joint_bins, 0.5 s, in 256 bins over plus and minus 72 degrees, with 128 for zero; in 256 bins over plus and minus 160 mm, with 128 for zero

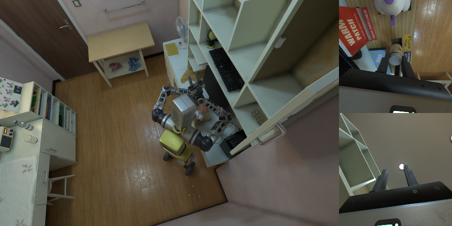R joints 78 9 -52 118 128 33 -67, 323 66 785, 15 46 88, -91 41 -7, 44. L joints 76 25 -93 86 -112 79 -85, 499 102 146, 15 7 -99, -51 86 -2, 32. Torso joints 482. Base. Camera -306 -248 1632, 33 31 -89, 56 -83 -8

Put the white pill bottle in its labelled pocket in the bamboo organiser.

128 128 128 128 128 128 128 103 126 125 126 122 126 126 127 50 128 128 128 128
